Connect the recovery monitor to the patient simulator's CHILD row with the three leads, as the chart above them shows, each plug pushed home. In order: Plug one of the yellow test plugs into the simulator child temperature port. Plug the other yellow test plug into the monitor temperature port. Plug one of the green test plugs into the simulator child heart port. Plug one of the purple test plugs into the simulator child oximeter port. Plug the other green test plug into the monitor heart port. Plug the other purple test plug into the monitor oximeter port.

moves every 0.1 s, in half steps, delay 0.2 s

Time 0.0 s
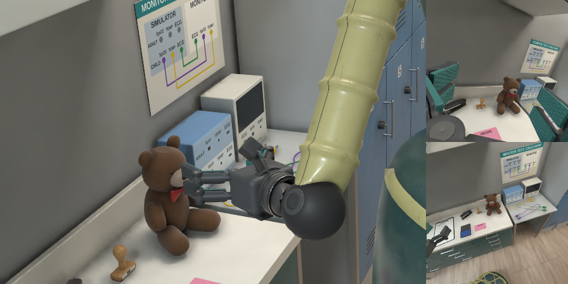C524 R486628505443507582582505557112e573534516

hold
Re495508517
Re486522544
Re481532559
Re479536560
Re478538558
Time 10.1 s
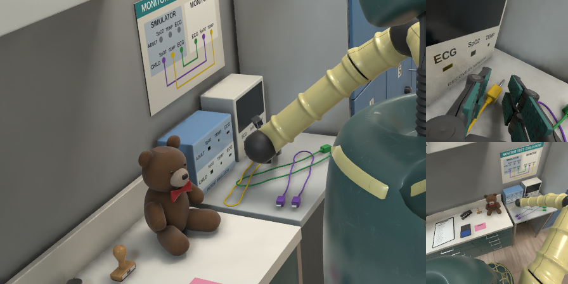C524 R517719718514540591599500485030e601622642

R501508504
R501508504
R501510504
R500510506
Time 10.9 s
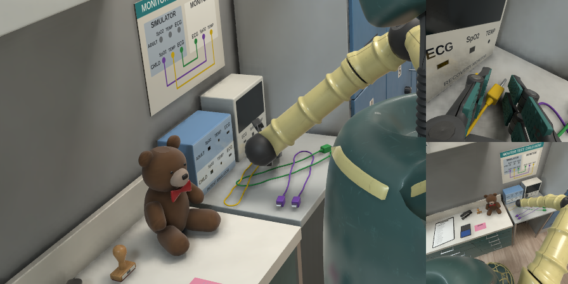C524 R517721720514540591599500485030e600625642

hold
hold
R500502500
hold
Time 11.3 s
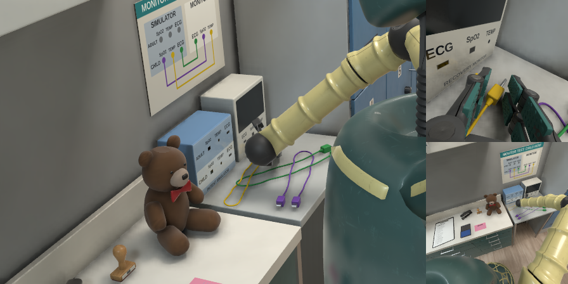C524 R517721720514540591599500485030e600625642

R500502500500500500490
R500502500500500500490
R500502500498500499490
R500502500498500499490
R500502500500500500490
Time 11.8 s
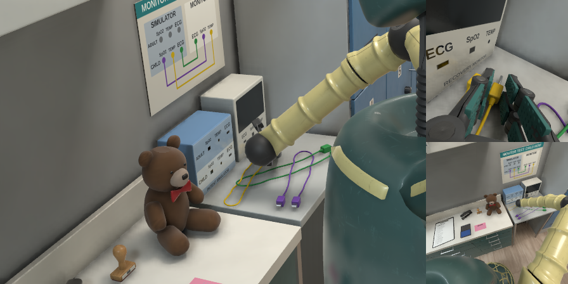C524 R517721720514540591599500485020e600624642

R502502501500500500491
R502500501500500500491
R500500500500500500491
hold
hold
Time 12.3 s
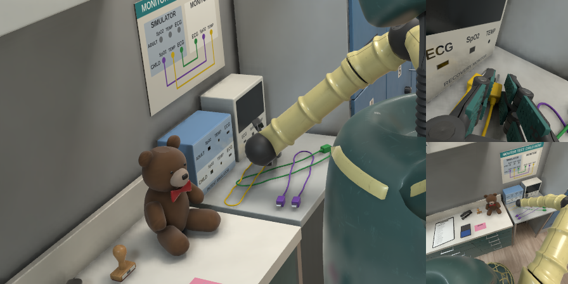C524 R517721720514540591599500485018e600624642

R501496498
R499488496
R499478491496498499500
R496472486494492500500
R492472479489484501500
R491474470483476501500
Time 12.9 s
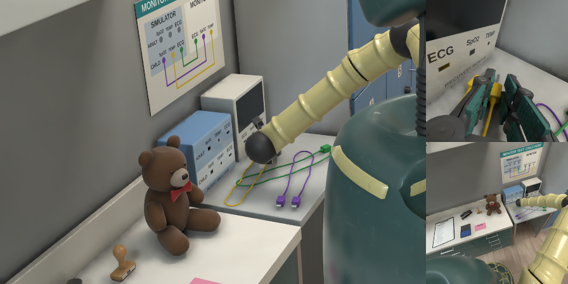C524 R517718719513542590599499486018e603621642

R487480460481466500500
R482484450482458498500
R478490443486452498500
R474492437490448499500
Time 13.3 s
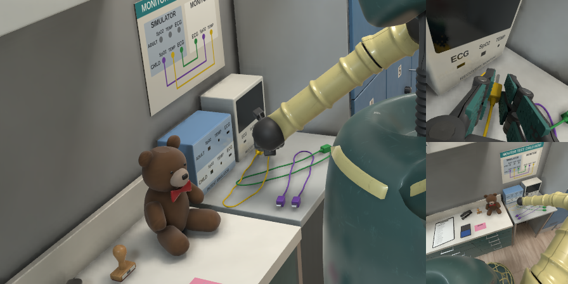C524 R514714712495552585600499507018e615614640

R471494432494446500500
R472494430497446501500
R470494434501446503500
R467496437503446503500
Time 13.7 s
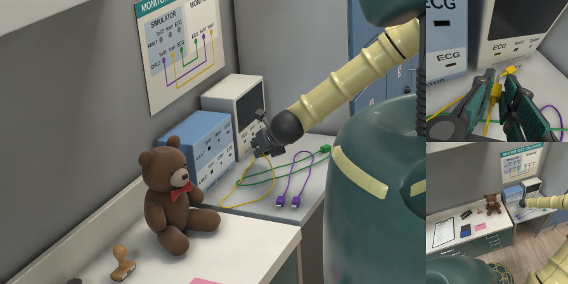C524 R509712698465557574590499543018e628611638

R467500444506448508500
R468502450509452511500
R473502464510458514500
R476500476510466516500
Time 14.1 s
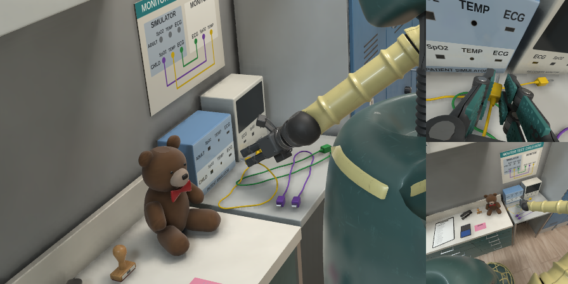C524 R502711685438553558567499574018e638617638

R483500486508476515500
R490502493507484511500
hold
R498502499501498503500
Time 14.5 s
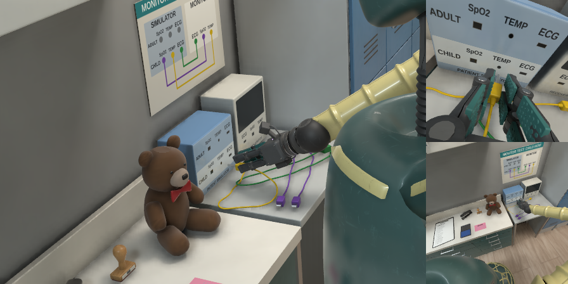C524 R497712681422543545550499587018e647630638

hold
hold
hold
R497498503
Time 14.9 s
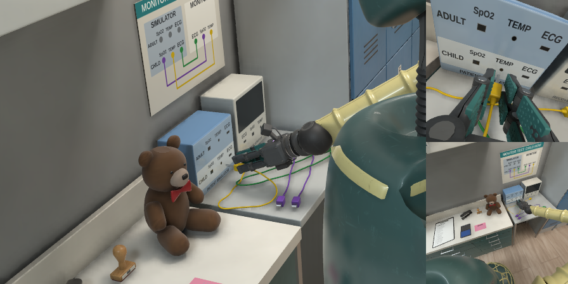C524 R497712681420541544548499588018e648632638

R494496506500498500500
R493496508498498499500
R495498509498498499500
R495498509
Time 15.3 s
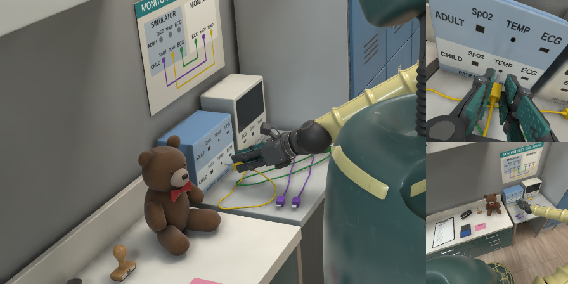C524 R496711682420541543547500588018e647631639

R492498506
R490498505
R488500505
R488500505
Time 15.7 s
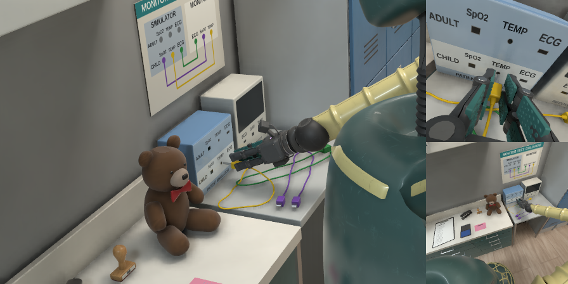C524 R494711684420541543547500588018e645631639

R490500505
R490500505
R490500505
R490498505
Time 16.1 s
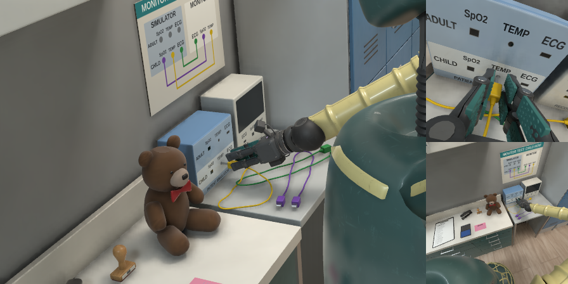C524 R492711685419541542546500589018e643631640

R489498507
R487500508
R487500508
R487500507
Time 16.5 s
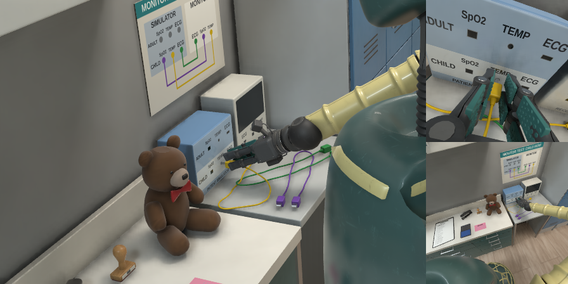C524 R490711686419542542546500589018e641631640

R485500508
R482500509
R482500511
R482500511
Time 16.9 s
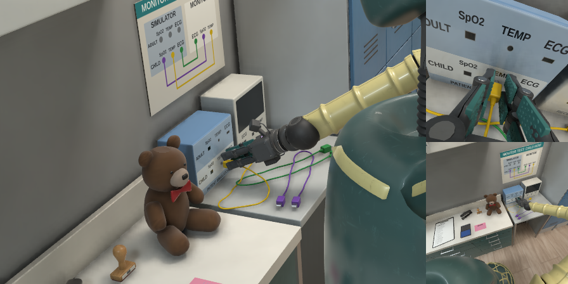C524 R489711687420542542546500589018e639631640

R482500511
R480498510
R480498510
R475498513
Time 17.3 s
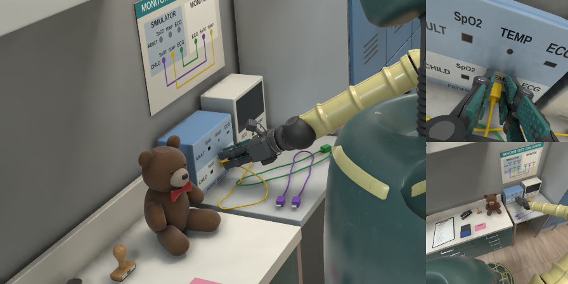C524 R487711687420542542546500589018e637631641

R497502501500500500500
R497500501501500503500
hold
hold
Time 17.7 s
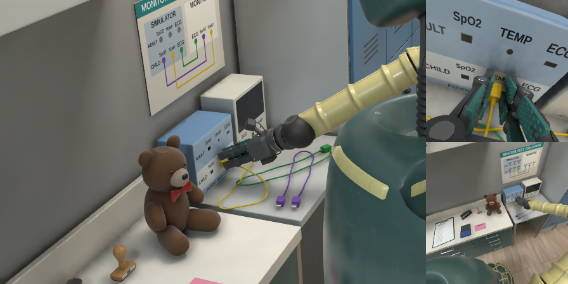C524 R487711687420542542547500589018e638631641

R496500501
hold
R497498501502500501500
R500498500501500503500
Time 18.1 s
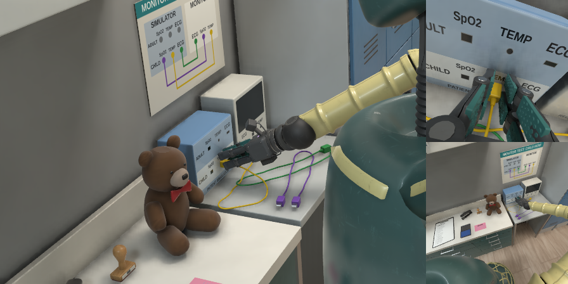C524 R487711687420542542546500589018e638631641

R503498497
hold
hold
R501498498
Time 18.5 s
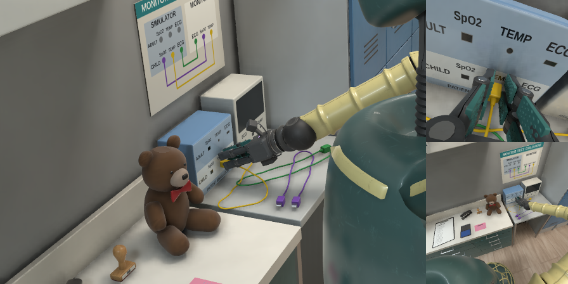C524 R487711687419541542546501589018e639632641

hold
hold
hold
R500498500
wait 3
R501500498500500500515
R501500498500500500508
hold
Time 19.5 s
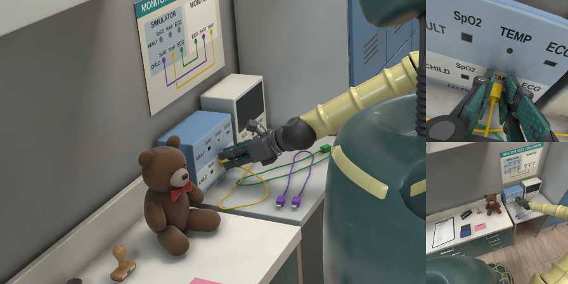C524 R487711687419541542546501589018e638632641

hold
R498498499
hold
hold
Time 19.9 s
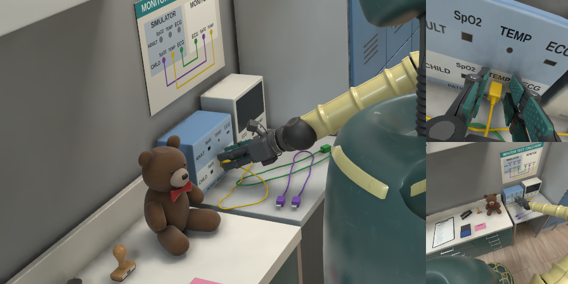C524 R488711687419541542546501589030e639632641

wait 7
R504492495
R511484491
R518476491501504498500
R519472493499508496500
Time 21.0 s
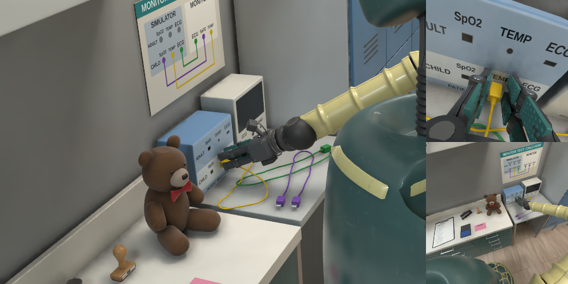C524 R489710687419541542546501589026e640631640

R520474498495516490500
R522478505490526486500
R522486517488538484500
R523496528488546484500
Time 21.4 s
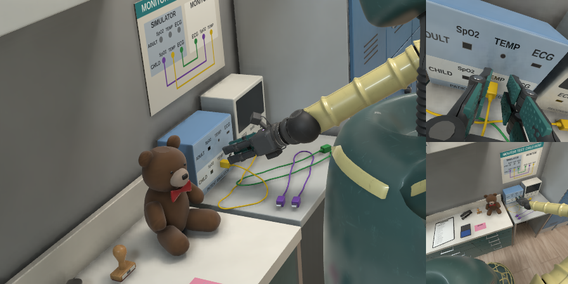C524 R493705686425546548554501584026e637616638

R524502537492552487500
R524506543494556492500e422458494
R524510550495560494500e423478499
R524512551499560497500e424496503
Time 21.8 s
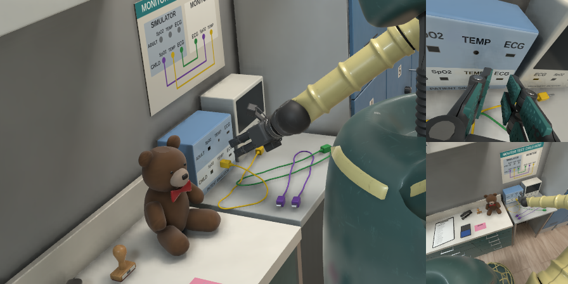C524 R499704694453556568582501557026e623603637

R521516553501558498500
R521518555504558499500
R519522554511558499500
R517524553515556498500
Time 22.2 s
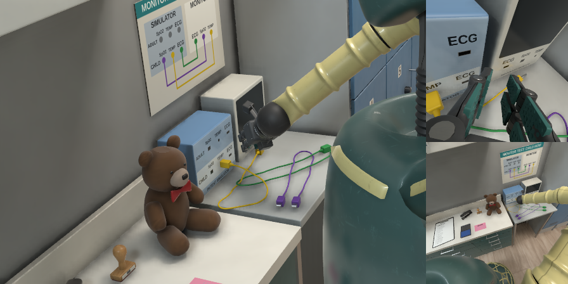C524 R504707704481557580597500523026e608605638

R511524545519548500500
R508522536520538498500
R504518526518528497500
R501512517513518498500
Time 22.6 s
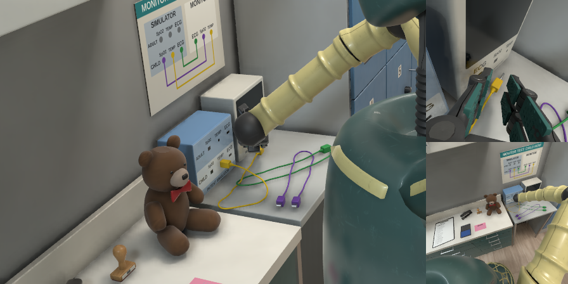C524 R507712715513548587599500485026e591614639

R500506506507508498500
hold
hold
hold
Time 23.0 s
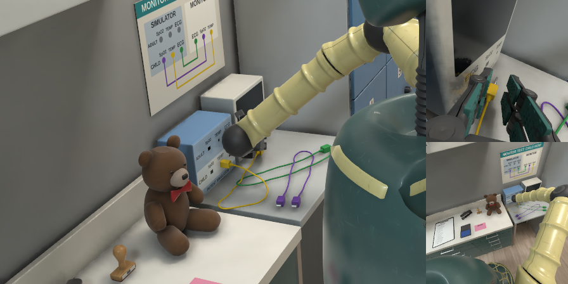C524 R508714718523541588597500474026e585617639

R497502501
R499504504
R501506504
R501508504
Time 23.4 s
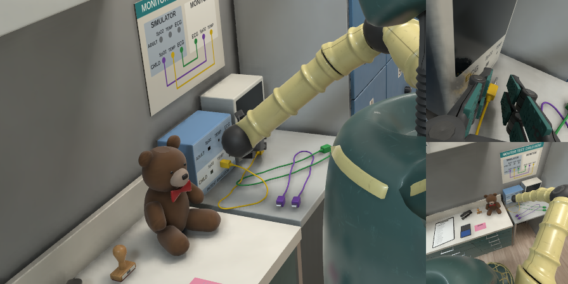C524 R507714718523541588597500475026e585618639

R500510506
R500510506
R500508506502500501500
R500506506
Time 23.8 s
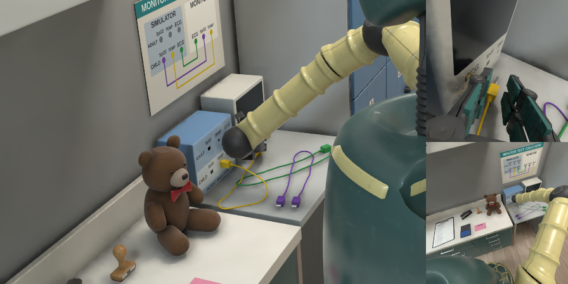C524 R508716720523541588597500474026e585620639

R501508504
R501508504
R500508506
R500508506
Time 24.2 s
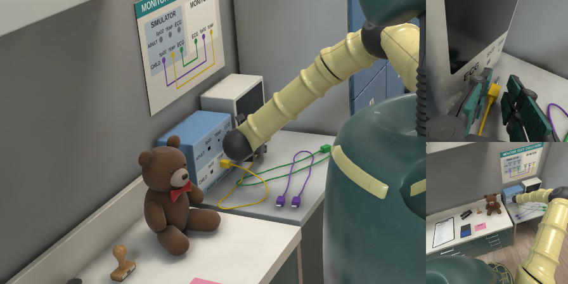C524 R508719721523540588597500474026e584621639

R500508506
R503508505
R503508505
R501508504
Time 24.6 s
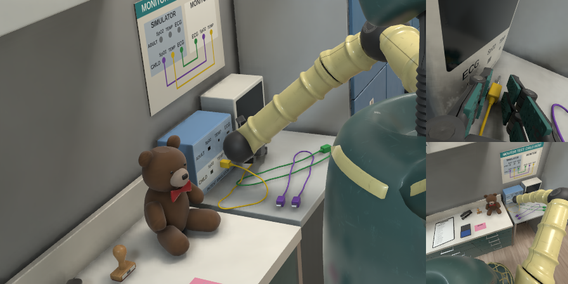C524 R508720723523540588597500474026e584623639

R499510504
R499514502
R500500500
R499500502
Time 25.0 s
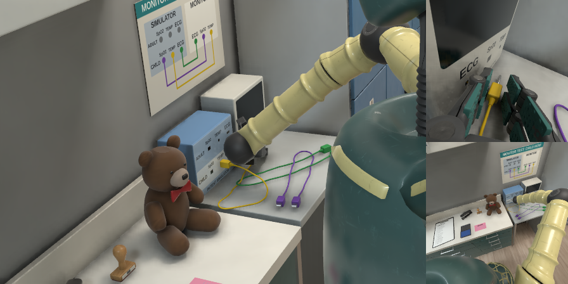C524 R508721723524540589597500474026e583624640

hold
R500500500500500500500
hold
hold
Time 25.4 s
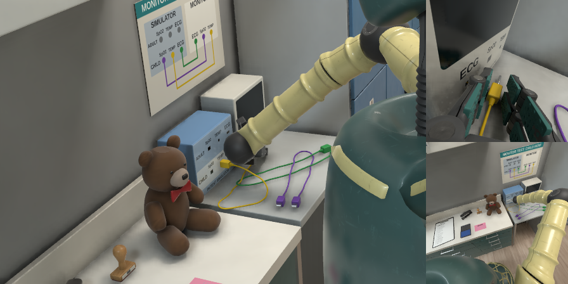C524 R508721723523540588597500474026e583624640

R500500500500500500490
R500500500500500500490
R498500499500500500480
hold
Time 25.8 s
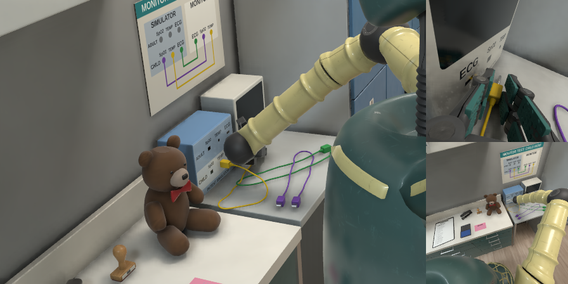C524 R508721723524540588597500474018e583624640

hold
R500500500
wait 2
R501494498
R502488494
R505478491497496501500
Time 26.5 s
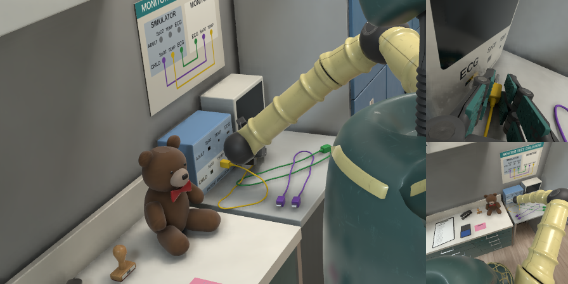C524 R508721723524540588597500474018e584623640

R507472490493492502500
R513472493487482502500
R517474499483472501500
R523480507481462500500
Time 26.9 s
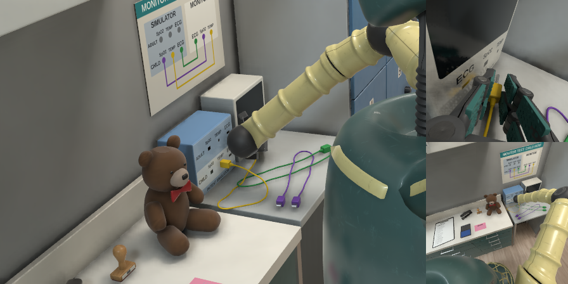C524 R510716722517545588598500481018e591617640

R527486515481454500500
R531490520485448502500
R536492526491444501500
R538494527496442501500
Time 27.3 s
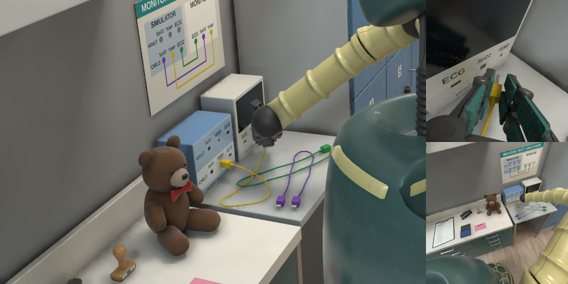C524 R516712725485556581598499518018e612611640

R535494528498442499500
R533494529501442503500
R530496530503444503500
R526498529506444506500
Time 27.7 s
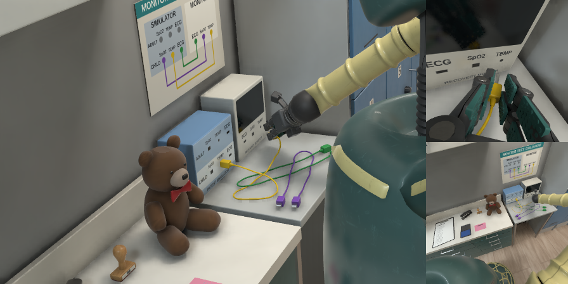C524 R523711731457557570585500553018e633612638

R519500527509446511500
R512500523512454516500
R509500519512464516500
R506500514510474514500
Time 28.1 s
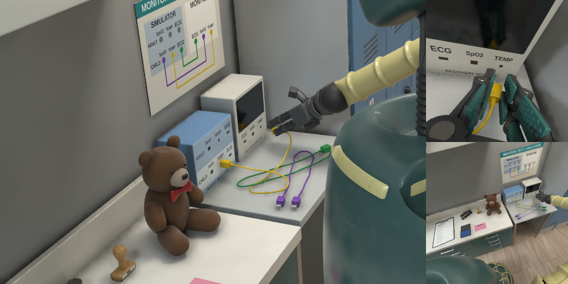C524 R526711736430549551559500581018e647626638

R502500507507484511500
R499500502504492508500
hold
hold
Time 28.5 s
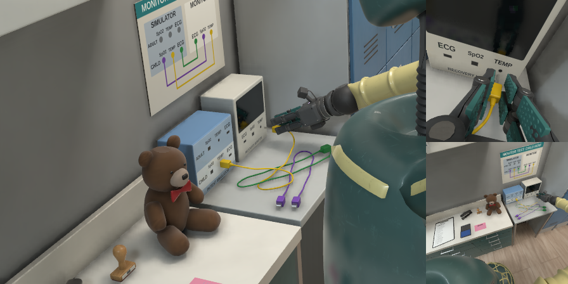C524 R527711739420541544548500588018e653639637

hold
hold
hold
R497500501
R494500505501500498500
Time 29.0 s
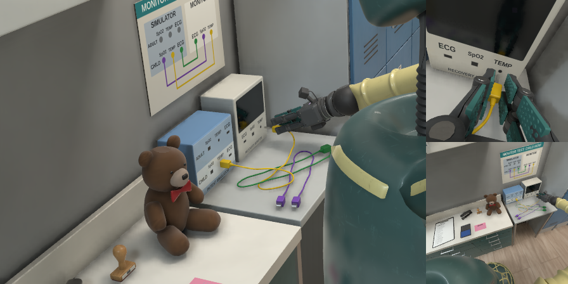C524 R527711739420540544548500588018e653640637

R493498508
R493498508501498498500
R492498506
R490500505
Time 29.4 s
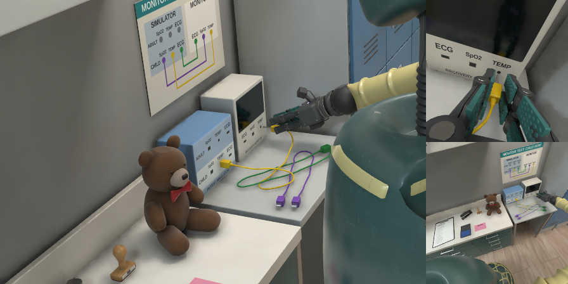C524 R526711740420541543547499588018e651639638

R490500505
R490498505
R489498503
R486498506
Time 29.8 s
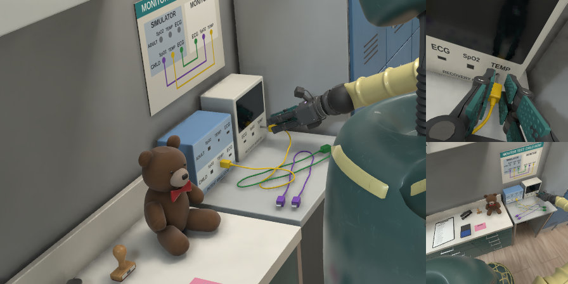C524 R524711741420541543547499589018e648639639

R485500508500502500500
R490500505
R492500506
R487500507
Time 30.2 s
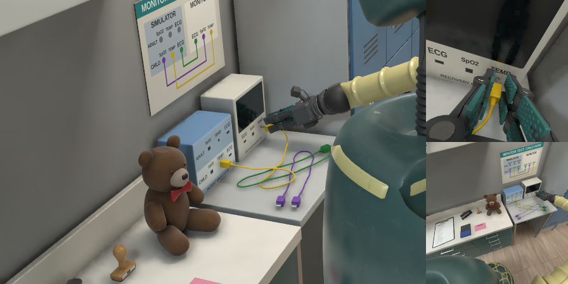C524 R522711743420541543547500588018e646639640

R487500507
R487500507
R485500508
R482500509
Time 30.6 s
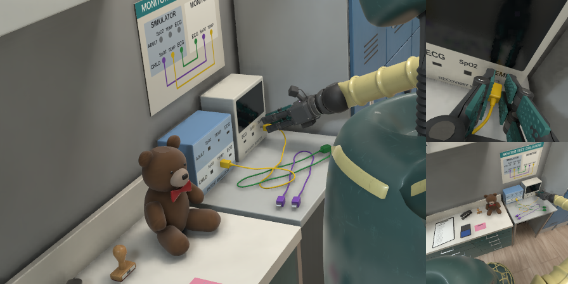C524 R520711743420542542546500589018e644639640

R482500511
R484500510
R484500510
R482500509
